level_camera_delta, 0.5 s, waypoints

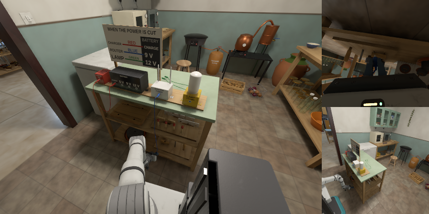R -42 1163 659, 49 58 65, -87 30 39, 11. Base. Head -75 40. Camera 1369, 0 64 77, 100 0 0

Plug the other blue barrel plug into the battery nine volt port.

R441324459513549531489 B500500500 E501500
